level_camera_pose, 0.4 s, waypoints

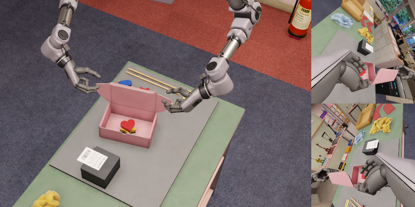R -161 1353 1206, 96 29 5, -10 48 -87, 27, tips 15 26 124, 22 69 125, 5 68 126, -11 40 66, -27 38 59. L 123 1351 1136, -83 29 48, 30 -48 82, 27, tips 15 -26 124, 22 -68 126, 5 -68 125, -11 -40 66, -27 -38 59. Base. Camera 1595, 4 77 63, 100 -6 0
R460838552596529505490548413027t500500500i500500500m500500500r500500500l500500500 L531838534417529548530452582027t500500500i500500500m500500500r500500500l500500500 B500500500

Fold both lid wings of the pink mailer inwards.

R458843558594534499496508400027t500499500i500500501 L535843539416534542542491590027t500500499i500501500
